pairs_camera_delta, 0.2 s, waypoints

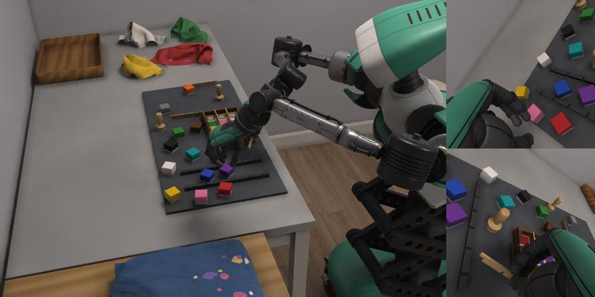R 87 -43 1569, 2 82 58, -97 -12 20, 0, tips 15 41 124, 24 53 125, 6 54 125, -10 42 56, -22 41 51. L 9 33 1335, 4 82 57, 96 13 -26, 15, tips 15 -32 125, 24 -62 126, 6 -62 125, -10 -40 66, -21 -39 59. Base. Camera 1721, -4 -82 -56

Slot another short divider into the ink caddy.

R: position x=-10 y=-7 z=+12 rotation rx=+0.5 ry=+7.4 rz=+5.6 thumb thumb_x=+2 thumb_y=+19 thumb_z=-7 index index_x=-2 index_y=-9 index_z=-4 middle middle_x=+0 middle_y=-9 middle_z=-4 ring ring_x=+0 ring_y=+1 ring_z=+0 little little_x=+1 little_y=-1 little_z=+0 | L: position x=+0 y=+0 z=+0 rotation rx=+0.1 ry=+0.1 rz=+0.2 grip=+1 thumb thumb_x=+0 thumb_y=+0 thumb_z=+0 index index_x=+0 index_y=+0 index_z=+0 middle middle_x=+0 middle_y=+0 middle_z=+0 ring ring_x=-1 ring_y=+0 ring_z=+0 little little_x=+0 little_y=+0 little_z=+0 | base forward=+0 left=+0 turn_left=+0.0
